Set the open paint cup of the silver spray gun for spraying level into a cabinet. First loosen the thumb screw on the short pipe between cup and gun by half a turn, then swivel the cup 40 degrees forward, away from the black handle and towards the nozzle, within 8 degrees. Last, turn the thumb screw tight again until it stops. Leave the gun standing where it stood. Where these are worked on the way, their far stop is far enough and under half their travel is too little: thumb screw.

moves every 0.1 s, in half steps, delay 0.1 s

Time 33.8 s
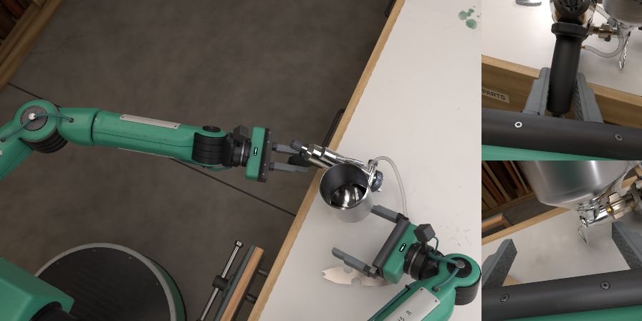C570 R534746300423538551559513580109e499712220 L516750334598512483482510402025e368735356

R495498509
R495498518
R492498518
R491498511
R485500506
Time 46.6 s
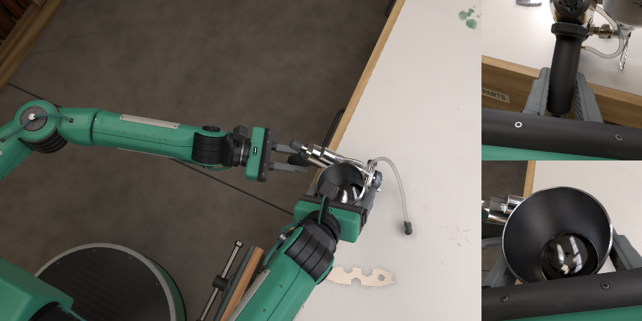C570 R531723315543560567590470469086e456651210 L515750335598512483482510402026e368735356

R518492492511500526500
R521494491512500532500
R524494490513500535500
R524496490511502534500
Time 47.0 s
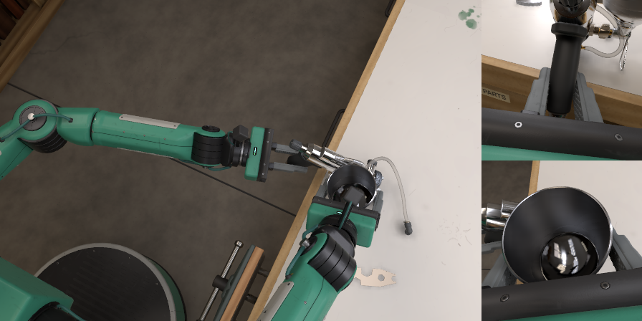C570 R535722314530563572594491468086e465662202 L515750335598512484482511402025e368735356

R524498493512502532500
R524500493512502532500
R523502492512502532500e538544501
R523504492510502531500
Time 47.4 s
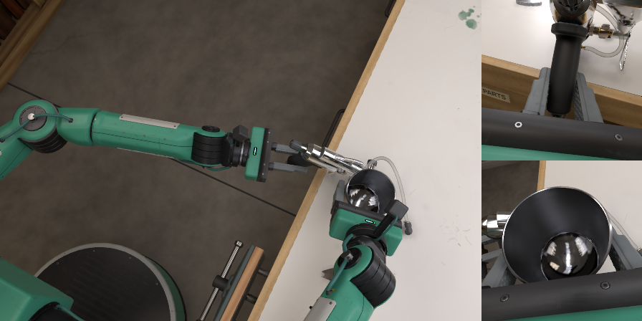C570 R541722312515562577593517469086e474673199 L515750335598512484483511402025e368735356

R520506493510502528500
R517506494508502523500
R512504495506502517500
R506502497503502511500
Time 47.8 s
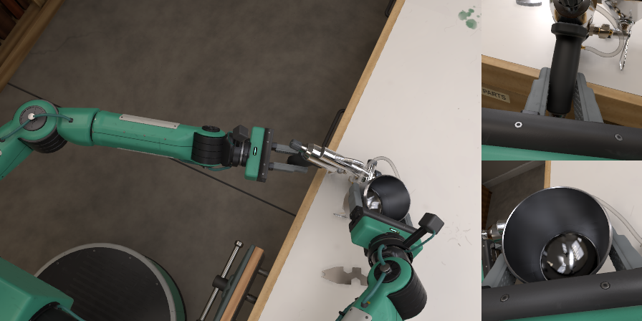C570 R545723310504558581588536470086e479680199 L515750335598512484482511402025e368735356

R503500499501502507500
R500500500
hold
hold
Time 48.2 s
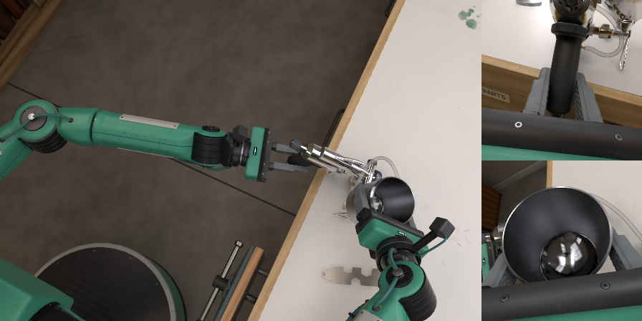C570 R546723310501557582586541470086e479681199 L515750335598512484482510402025e368735356

R497498501500502500524
hold
hold
R496498498
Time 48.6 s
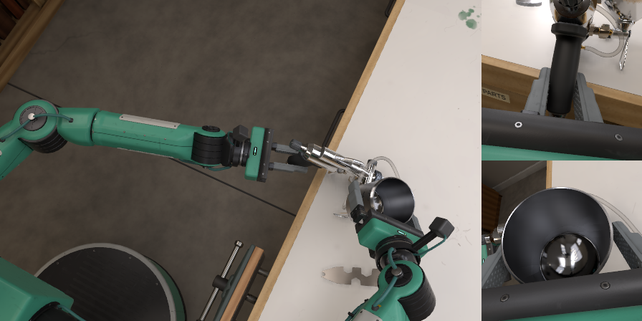C570 R546724310502557582586541470110e479680199 L515750335598512484482510402025e368735356

R494490483500502496500
R491478458500508491500
R483476452500516484500
R478490465501522478500
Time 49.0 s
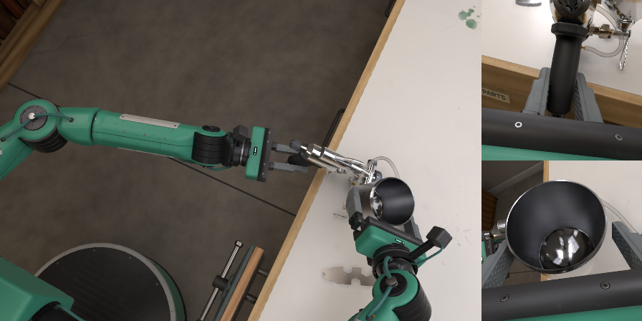C570 R545721304510557582586536465110e474677193 L515750335598512483482510402025e368735356

R477506483501526473500
R479516493500526470500
R478518495500526470500
R478518495499526472500
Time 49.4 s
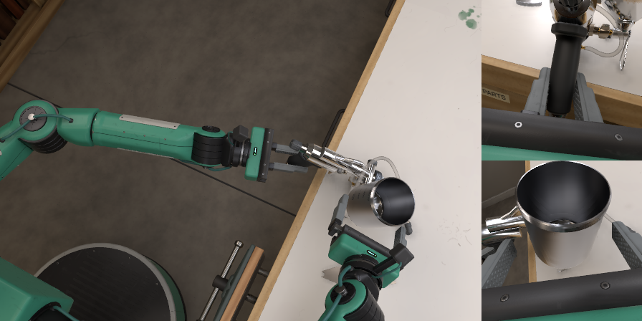C570 R541724301536551578584518449110e464668190 L515750335598512484482511402025e368735356

R478518495501528473500
R479518497501528473500
R479518497500530475500
R480516498498532478500e476436594
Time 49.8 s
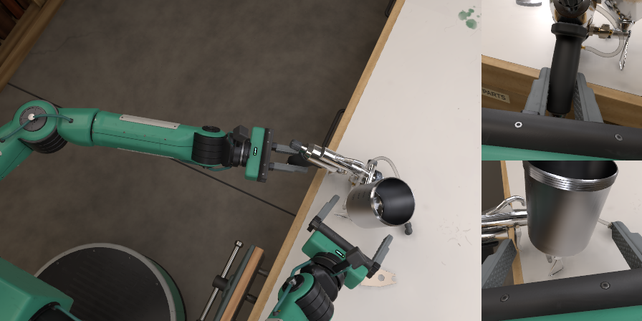C570 R537728301560542568574504433110e456656200 L515750335598512484482511402025e368735356

R481514501496534482500e485452593
R485516503495534484500e505476574
R485516503496536486500e519494561
R485516503495538488500e527502558
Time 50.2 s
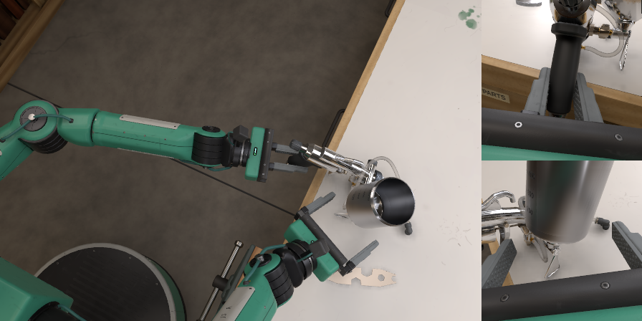C570 R534732302579535550555494417110e455649215 L515750335598512484482510402025e368735356

R483516502494536490500e531506560
R485514503496536491500e531510563
R485512503496532491500e533514560
R485510503496528491500e536520547
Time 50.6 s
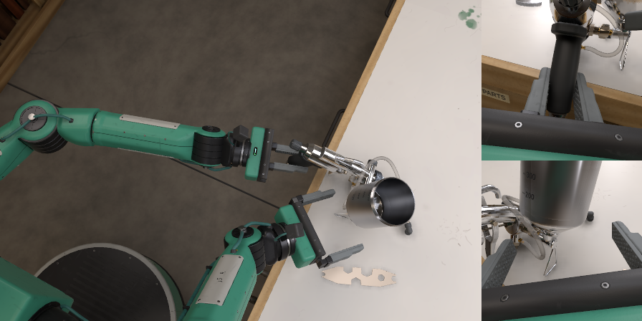C570 R531735302591531527532488406110e460650227 L515750335598512484482510402025e368735356

R488506500497520494500e532520529
hold
hold
hold
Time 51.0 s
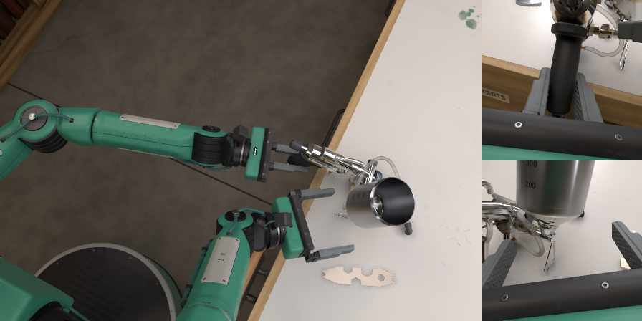C570 R530737303594528518523486404110e464652231 L515750335598512483482510402025e368735356

hold
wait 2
R500496500
hold
hold
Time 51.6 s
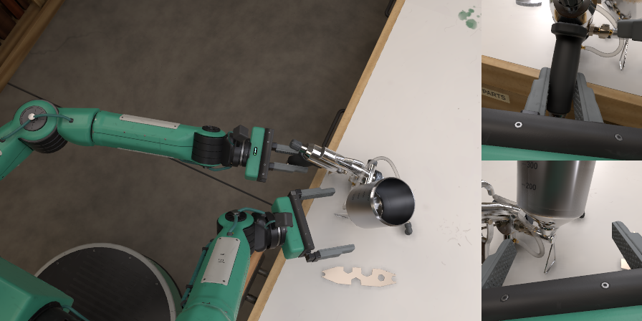C570 R530736303594528518523486404110e464652231 L515750335598512484482510402025e368735356

hold
R515504502e528524490
R534510505e549544477
R543514505502500501500e557554472
R538510505e549552472
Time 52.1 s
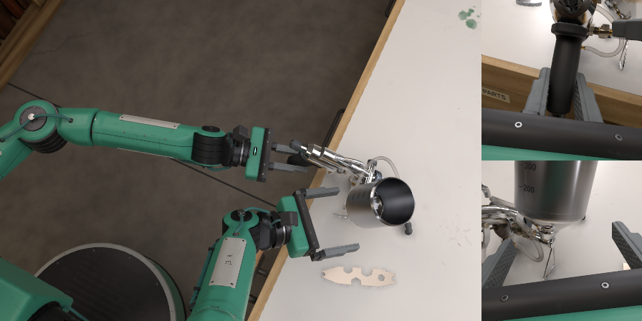C570 R535738304594529518523486404110e471659226 L515750335598512483482511402025e368735356

R526500503e534540475
R514490499e520528477
R508480498e512518479
R508480498e509514480
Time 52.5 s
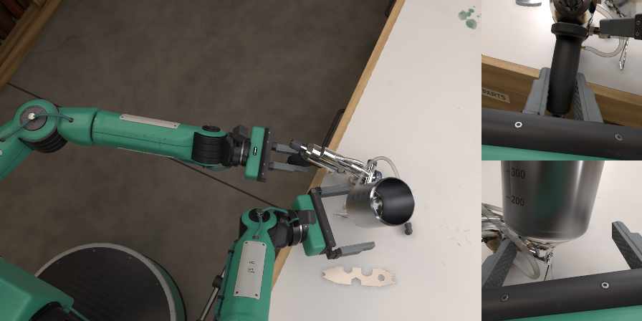C570 R540738304594529518523487403110e475665221 L515750335598512483482510402025e368735356

R511484497e507512488
R513494493e507510495
R507504495
R500510496
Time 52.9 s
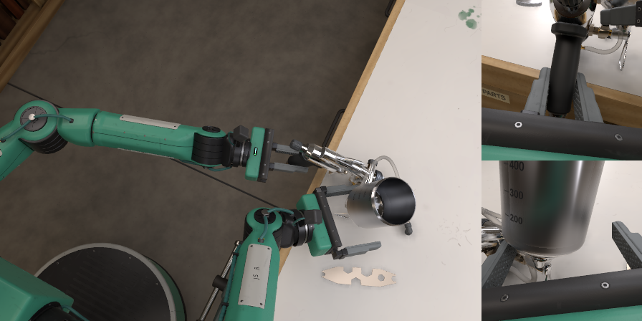C570 R543736304594529519523487404110e476666218 L516750334598512484482511402025e369735356

R495516497500500500500
R490522497
R489526499
R492526498
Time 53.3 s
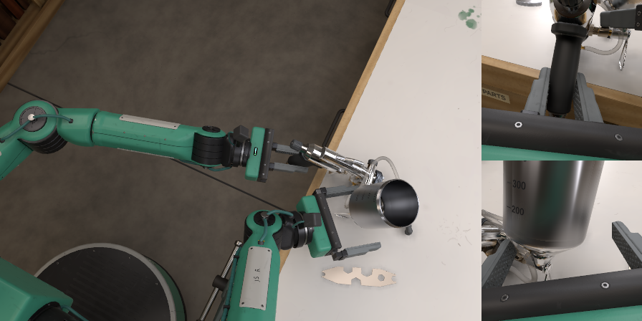C570 R542738304594528520524489403110e478668218 L515750334598512484482511402025e369735356

R494524499
R494524499
R496522498
R496522498
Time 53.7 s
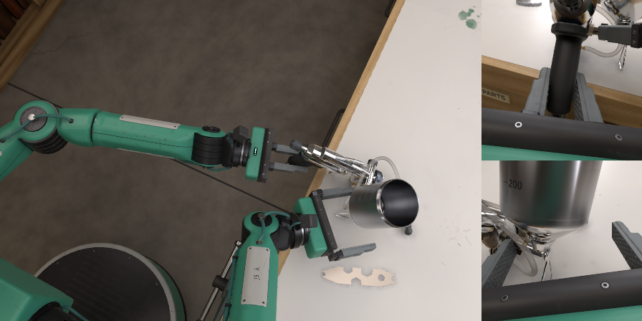C570 R541743304594528520524488404110e480670220 L515750334598512484482510402025e369735356

R499518497
R502516496
R505510496
R505504496
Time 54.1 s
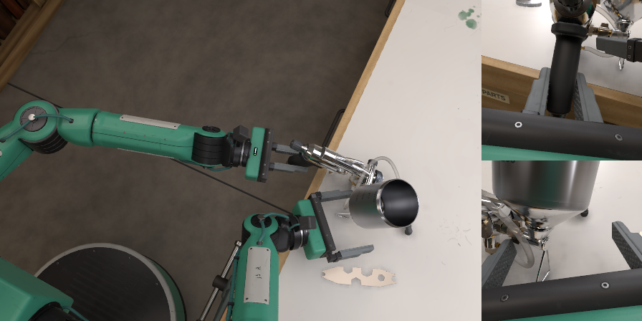C570 R541746304594528519524488404110e481672221 L516750334598511484482510402025e369735356

R505502496
R505502496
hold
hold
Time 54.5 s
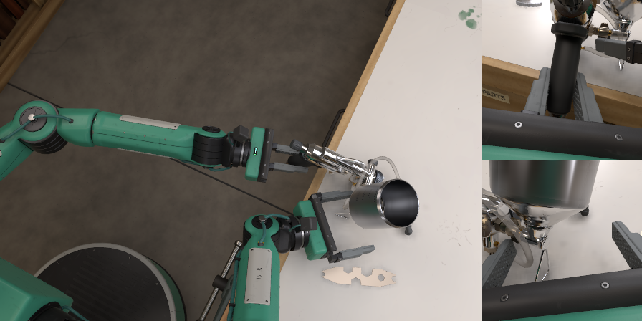C570 R541747304594528520524488404110e481672221 L516750334598512484483511402025e369735356

hold
R510504494
R518506492
R523508488
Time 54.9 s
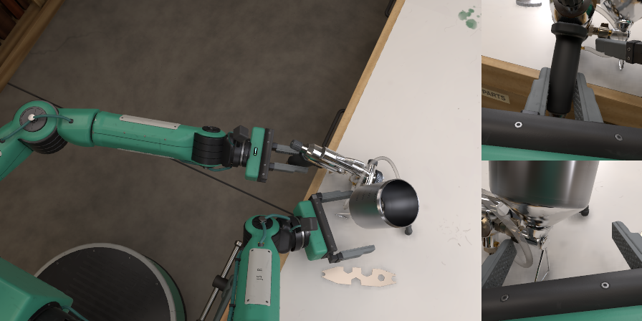C570 R541747304594528521525488404110e481673220 L516750334598512484483511402025e369735356

R526508487
R527508485
R527508485
hold
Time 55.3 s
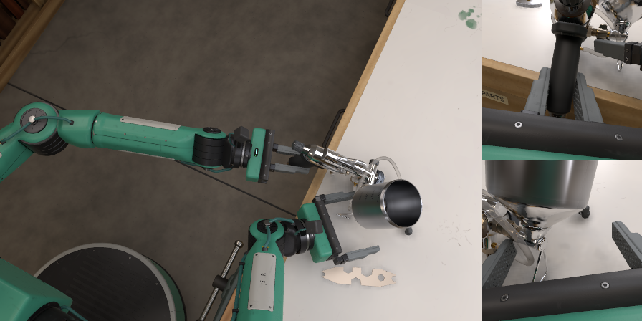C570 R544747303593528524528489404110e482674218 L516749334598511484483510402026e370736355

R519506486
R519506486
hold
hold
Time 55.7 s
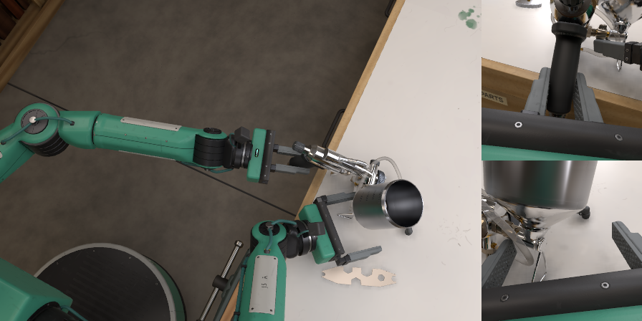C570 R544747303593528525529490405110e482674217 L516749334598511484483510402025e370736354

R525506484
R529508481
R531508481
R531508481
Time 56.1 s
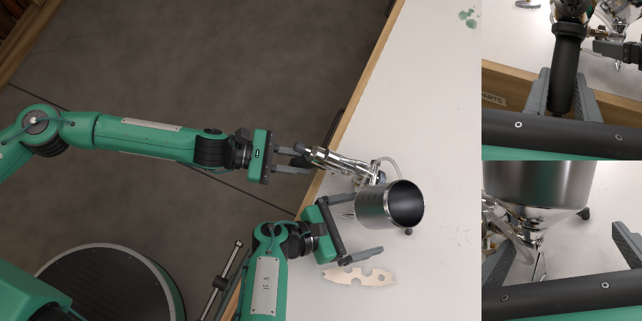C570 R545747303593528526529490405110e482674217 L517749333598511484483510402026e370736354

R529508480
hold
hold
hold
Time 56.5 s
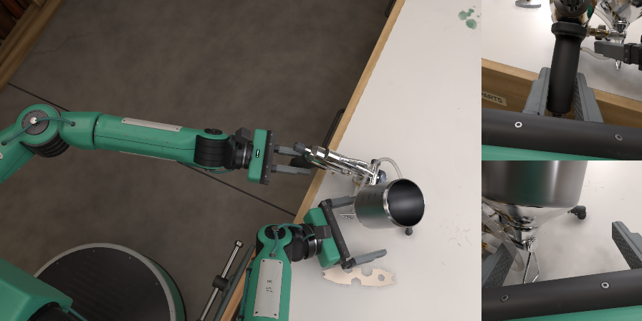C570 R549749301593529522526488404110e482675217 L516750334598512484483510402026e369736355

hold
R493492496 L490494497
R496494498
hold
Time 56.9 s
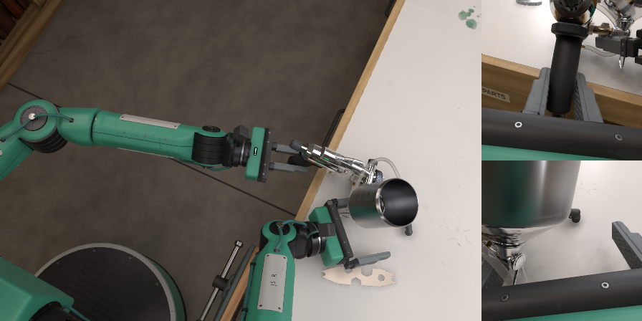C570 R549749301594529519524487404110e482674219 L515750335598512484483510402025e368735356

R494496499
R486498501 L495496497
R474496506
R462490511
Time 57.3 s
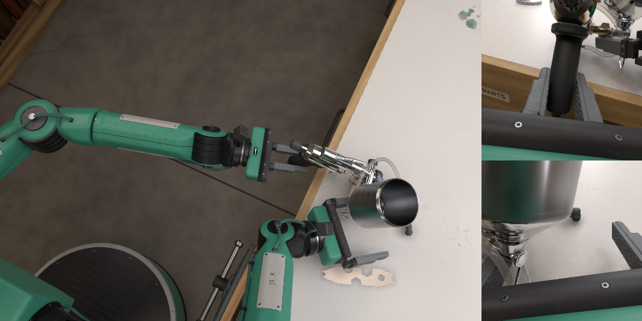C570 R547749301594528518523487404110e482674220 L515750335598512484482510402026e368735356

R455484516
R453478515
R457470513497500501500
R466460508486504504500
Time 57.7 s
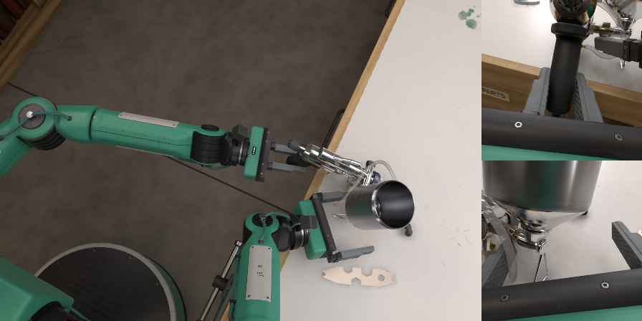C570 R539746304594529517522486403110e480670223 L515750335598513483481511402026e368733357

R482454508480508507500e480472519
R496456507477510508500e493490508
R504468502481508505500e503502504
R504482500489504503500e503502506
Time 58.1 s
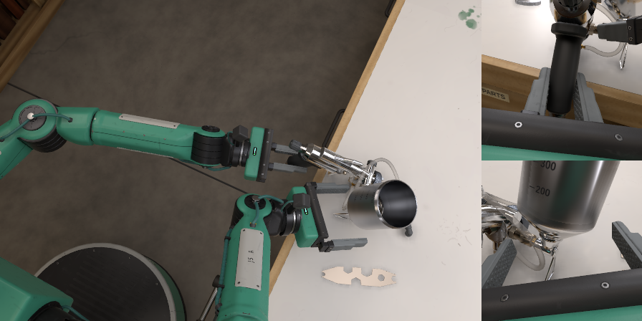C570 R537737305594535507517473405110e477666225 L515750334598512483482511402026e368734356

hold
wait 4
R496498498
hold
hold
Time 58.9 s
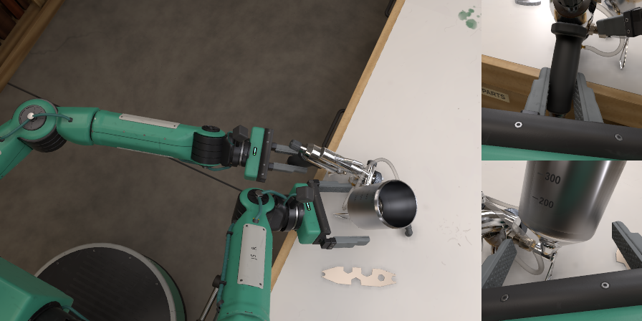C570 R538737305593535506516471406110e477666225 L515750334598512483482511402025e368734356

hold
R503492495501502498500
R508488493499504497500
R511482492e505508496
R512480495e509516484
